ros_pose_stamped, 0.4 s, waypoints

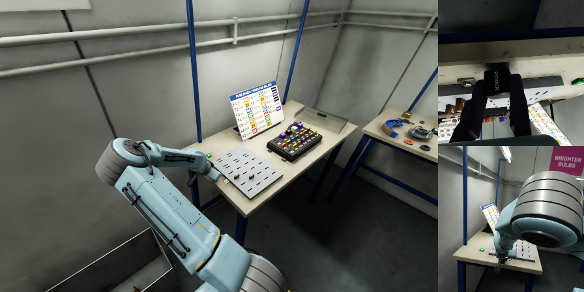R 530 -234 27, 10 -48 -87, 97 22 -1, 27. Base. Head -38 38. Camera 7 131 711, 61 -49 -62, -62 -78 0
pose: {position: {x: 0.5302, y: -0.2339, z: 0.0266}, orientation: {x: 0.602, y: 0.757, z: -0.161, w: 0.195}}
gripper: {position: 0.0266}
base: {forward: 0.0000, left: 0.0000, turn_left: 0.000}
head: {pan: -0.670, tilt: 0.670}

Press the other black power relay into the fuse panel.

pose: {position: {x: 0.5223, y: -0.2875, z: 0.0679}, orientation: {x: 0.463, y: 0.856, z: -0.219, w: 0.072}}
gripper: {position: 0.0000}
base: {forward: 0.0000, left: -0.0002, turn_left: 0.000}
